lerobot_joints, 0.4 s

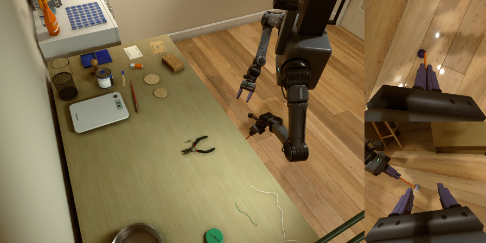R joints 31 68 -110 115 14 6 -145, 217 -150 262, 27 79 -56, 91 -40 -12, 62. L joints -15 38 -71 113 24 -55 -169, 133 74 175, 24 -21 -95, -67 -74 -1, 6. Torso joints 22. Base. Camera 370 1296 1611, 12 -65 -75, -98 -18 0
{"right_j1.pos": 31.1, "right_j2.pos": 67.9, "right_j3.pos": -109.7, "right_j4.pos": 114.8, "right_j5.pos": 14.0, "right_j6.pos": 5.9, "right_j7.pos": -144.6, "right_grip.pos": 65, "left_j1.pos": -15.1, "left_j2.pos": 37.8, "left_j3.pos": -71.3, "left_j4.pos": 113.4, "left_j5.pos": 24.1, "left_j6.pos": -55.2, "left_j7.pos": -169.4, "left_grip.pos": 6, "t1.pos": 22.3, "forward.pos": 0.0, "left.pos": 0.0, "turn_left.pos": 0.0}

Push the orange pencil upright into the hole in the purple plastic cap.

{"right_j1.pos": 19.5, "right_j2.pos": 52.9, "right_j3.pos": -110.9, "right_j4.pos": 100.2, "right_j5.pos": 27.7, "right_j6.pos": 5.0, "right_j7.pos": -150.7, "right_grip.pos": 65, "left_j1.pos": -2.2, "left_j2.pos": 31.9, "left_j3.pos": -83.5, "left_j4.pos": 109.6, "left_j5.pos": 18.6, "left_j6.pos": -61.4, "left_j7.pos": -163.1, "left_grip.pos": 0, "t1.pos": 22.5, "forward.pos": -0.1, "left.pos": 0.0, "turn_left.pos": 0.0}
